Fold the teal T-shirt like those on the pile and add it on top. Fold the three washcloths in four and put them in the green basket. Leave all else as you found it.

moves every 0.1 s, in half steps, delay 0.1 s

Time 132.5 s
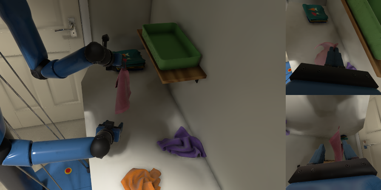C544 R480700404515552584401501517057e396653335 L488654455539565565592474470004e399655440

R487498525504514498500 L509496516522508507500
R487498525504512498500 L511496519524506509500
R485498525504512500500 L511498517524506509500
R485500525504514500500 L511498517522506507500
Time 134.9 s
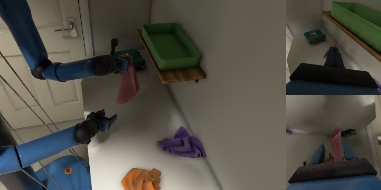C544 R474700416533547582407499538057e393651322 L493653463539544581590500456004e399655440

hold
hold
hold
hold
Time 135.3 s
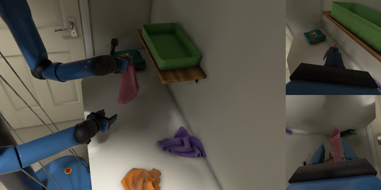C544 R474700416533547582407499538057e393651322 L493653463539544581590500456004e399655440

hold
hold
hold
hold
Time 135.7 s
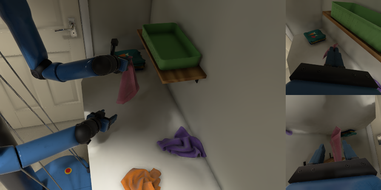C544 R474700416533547582407499538057e393651322 L493653463539544581590500456004e399655440

hold
hold
hold
hold
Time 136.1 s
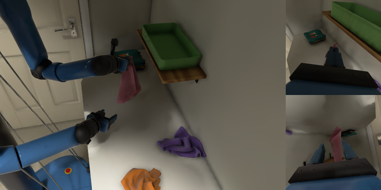C544 R474700416533547582407499538057e393651322 L493653463539544581590500456004e399655440

hold
hold
hold
hold
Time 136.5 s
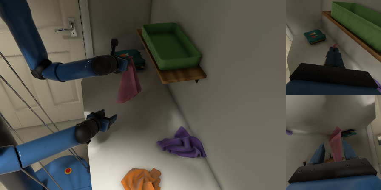C544 R474700416533547582407499538057e393651322 L493653463539544581590500456004e399655440

hold
hold
hold
hold
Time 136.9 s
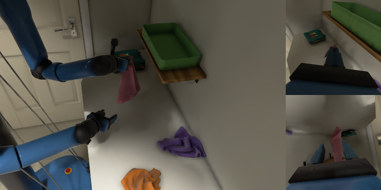C544 R474700416533547582407499538057e393651322 L493653463539544581590500456004e399655440

hold
hold
hold
hold
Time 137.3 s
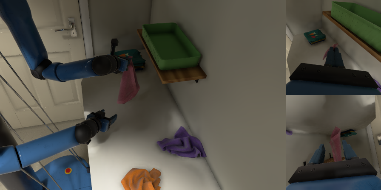C544 R474700416533547582407499538057e393651322 L493653463539544581590500456004e399655440

hold
hold
hold
hold
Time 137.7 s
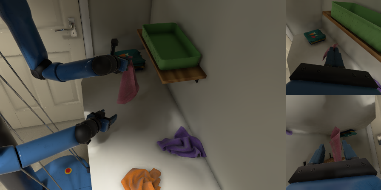C544 R474700416533547582407499538057e393651322 L493653463539544581590500456004e399655440

hold
hold
hold
hold
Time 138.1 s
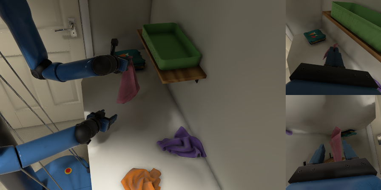C544 R474700416533547582407499538057e393651322 L493653463539544581590500456004e399655440

hold
hold
hold
hold
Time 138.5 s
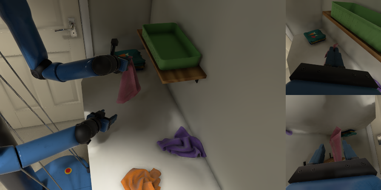C544 R474700416533547582407499538057e393651322 L493653463539544581590500456004e399655440

hold
hold
hold
hold
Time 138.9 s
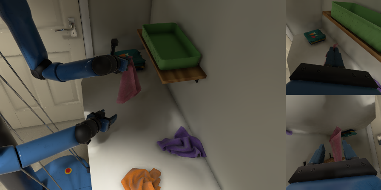C544 R474700416533547582407499538057e393651322 L493653463539544581590500456004e399655440

hold
hold
hold
hold
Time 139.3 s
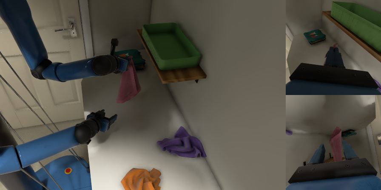C544 R474700416533547582407499538057e393651322 L493653463539544581590500456004e399655440

hold
L500500500500502500500
R504498490500496500500 L500500494502506500500
R509498476500494500497 L503498486502510498500
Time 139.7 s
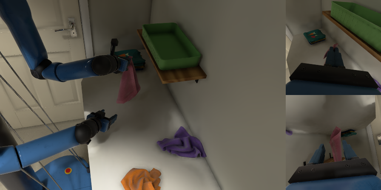C544 R474700415532547582407499537057e392651323 L493653462541544580589500454004e398655440

R514498465500492500500 L507498476502516496500
R518498455500488500500 L507500470504520496500
R522498451498486500500 L507500468504522498500
R522498451498486500500 L510498466504524496500
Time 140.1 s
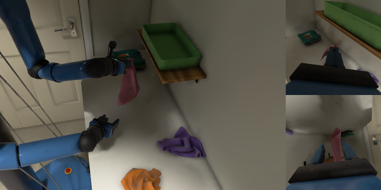C544 R478699406525547584404500529054e390652331 L494653456553541575582499443004e394656441

R522498451500488500497 L510500466504524496500
R522498451500488500495 L510500466504522496500
R520498451498486500500 L510500466504522496500
R520500451498486500500 L508500466504522496500
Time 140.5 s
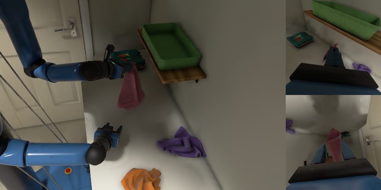C544 R483699395516547587402500519049e396654339 L496653449566537566571499429004e389656443

R520500449498488500500 L508498466504522496500
R522498449498488500497 L508498466504524496500
R524498451498486500500 L506500466504524496500
R524498453498486500500 L504500466504522496500
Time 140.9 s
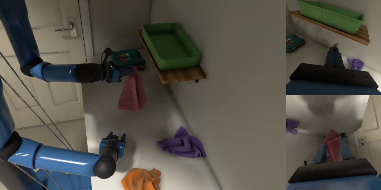C544 R488699383508548587400500509046e405655341 L498653441577533554558500418004e385656445

R522498459498488500500 L504500464502524496500
R520498467498490500500 L504500460500526496500
R519498471498490500500 L502500458502526494500
R517496473498490500497 L502500456502526494500
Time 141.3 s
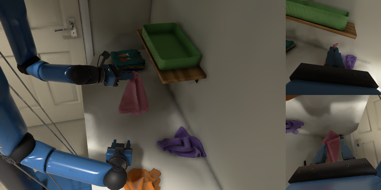C544 R493698375500549587400500500046e415656340 L499653432587529540541500409004e380656448

R517496475498492500500 L500500456500526494500
R519498475498492500500 L500500456500526494500
R521498475498492500500 L498500456500526496500
R519498475498492500500 L498500456500526496500
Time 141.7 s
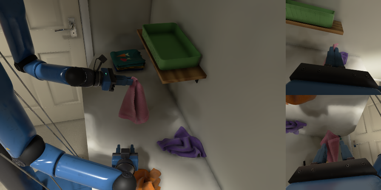C544 R497698369495550586400501494043e424656338 L499653423594526522523499403004e377655450

R519496475498490500500 L498500456500526494500
R521496477496490500500 L496500458500526494500
R521496477496492500500 L496500456500526494500
R519498475498492500497 L496500456502526494500
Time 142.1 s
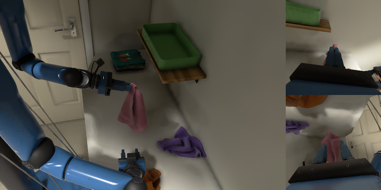C544 R501697364489552585401500487043e432655336 L498654413598521503504499400004e374655452

R519498475498492500500 L496500456502528496500
R519496477498492500500 L496500458500526496500
R515496481498492500500 L498500466500520496500
R511498486 L497500474500516496500
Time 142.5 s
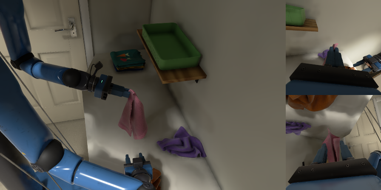C544 R505697359484553583402500481040e440653333 L497654404597518486486500401004e372654453

R504500492500498500500 L499500486
hold
hold
hold
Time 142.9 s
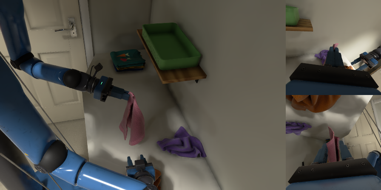C544 R506697358483553583402500480040e441652332 L497654402597517482482500402004e372654453

hold
hold
hold
hold
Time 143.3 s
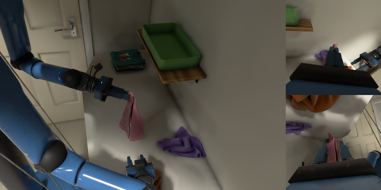C544 R506697358483553583402500480040e441652333 L497654402597517482482500402004e372654453

hold
hold
hold
hold
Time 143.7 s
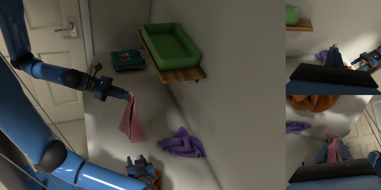C544 R506697358483553583402500480040e441652333 L497654402597517482482500402004e372654453

hold
hold
hold
hold
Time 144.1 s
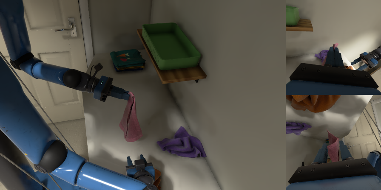C544 R506697358483553583402500480040e441652333 L497654402597517482482500402004e372654453

hold
hold
hold
hold
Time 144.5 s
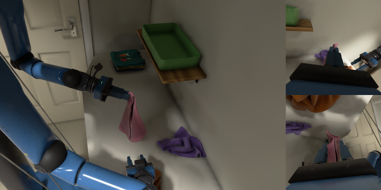C544 R506697358483553583402500480040e441652333 L497654402597517482482500402004e372654453

hold
hold
hold
hold
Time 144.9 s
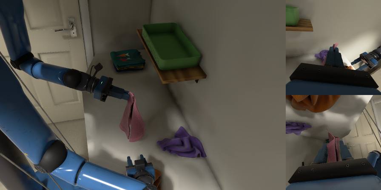C544 R506697358483553583402500480040e441652333 L497654402597517482482500402004e372654453

hold
hold
hold
hold
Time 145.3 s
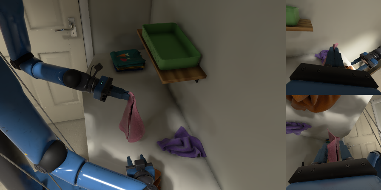C544 R506697358483553583402500480040e441652333 L497654402597517482482500402004e372654453

hold
hold
hold
hold
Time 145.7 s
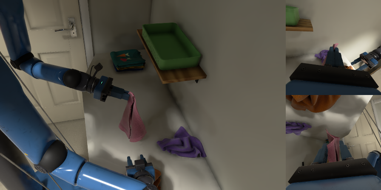C544 R506697358483553583402500480040e441652333 L497654402597517482482500402004e372654453

hold
hold
hold
hold
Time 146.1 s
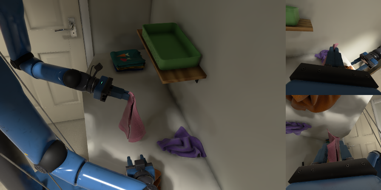C544 R506697358483553583402500480040e441652333 L497654402597517482482500402004e372654453

hold
hold
hold
hold
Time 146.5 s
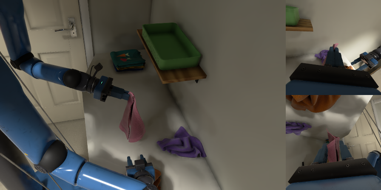C544 R506697358483553583402500480040e441652333 L497654402597517482482500402004e372654453

hold
hold
hold
hold
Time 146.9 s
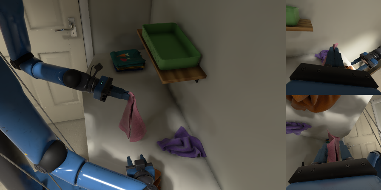C544 R506697358483553583402500480040e441652333 L497654402597517482482500402004e372654453

hold
hold
hold
hold
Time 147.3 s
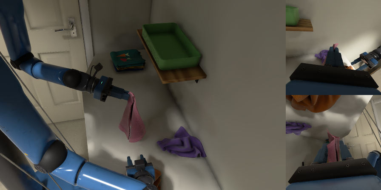C544 R506697358483553583402500480040e441652333 L497654402597517482482500402004e372654453

hold
hold
hold
hold
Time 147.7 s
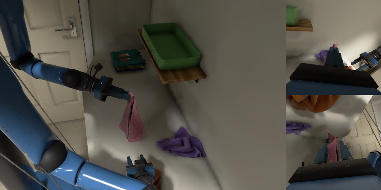C544 R506697358483553583402500480040e441652333 L497654402597517482482500402004e372654453

hold
hold
hold
hold
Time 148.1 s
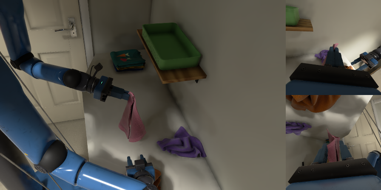C544 R506697358483553583402500480040e441652333 L497654402597517482482500402004e372654453

hold
hold
hold
hold
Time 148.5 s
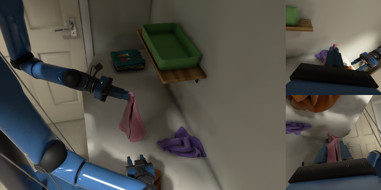C544 R506697358483553583402500480040e441652333 L497654402597517482482500402004e372654453

hold
hold
hold
hold
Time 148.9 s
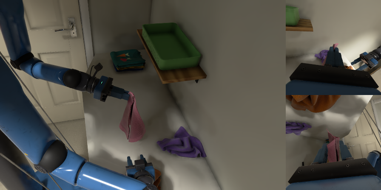C544 R506697358483553583402500480040e441652333 L497654402597517482482500402004e372654453

hold
hold
L496498500502502502500
L494498500502502506500
L492500498502504510500
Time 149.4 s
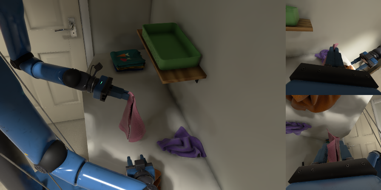C544 R506697358483553583402500480040e441652333 L497654402596520482481500402004e372654453

L490500496503506512500
L490500496503504514500
L490500496503504514500
L490500496503506514500
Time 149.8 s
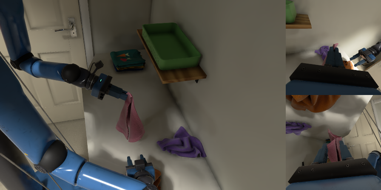C544 R506697358483553583402500480040e441652333 L495654401593530479478500402004e373654453

L488500497503506514500
L488498497503504514500
L490498498503504514500
L490500498503506514500
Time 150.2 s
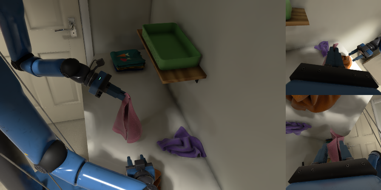C544 R506697358483553583402500480040e441652333 L492654401588540477475500403004e374655451

L488500497503506512500
L488500495503504514500
L488498495503504514500
L490498498504504510500
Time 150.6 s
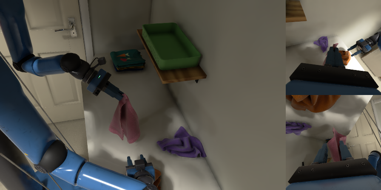C544 R506697358483553583402500480040e441652333 L490654400583550475471500404004e376655450

L494500498502504508500
hold
hold
hold
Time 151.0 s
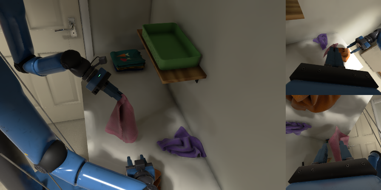C544 R506697358483553583402500480040e441652333 L489654399581553474469500405004e377655449

hold
hold
hold
hold
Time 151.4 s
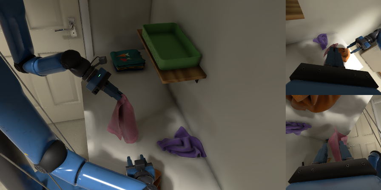C544 R506697358483553583402500480040e441652333 L489654400581553474470500405004e377655449

hold
hold
hold
hold
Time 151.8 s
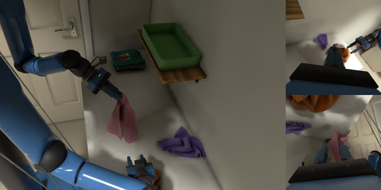C544 R506697358483553583402500480040e441652333 L489654400581553474470500405004e377655449

hold
hold
hold
hold
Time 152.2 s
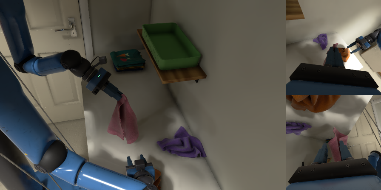C544 R506697358483553583402500480040e441652333 L489654400581553474470500405004e377655449

hold
R494500510500496500500
R487500521500492500495
R478500533502490500500
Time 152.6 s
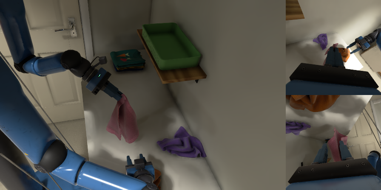C544 R505697360480553583403500477040e440653333 L489654399581553474470500405004e377655449

R472502539502486500492
R470502543502484502500
R470502543504486502500
R476500535504490500500
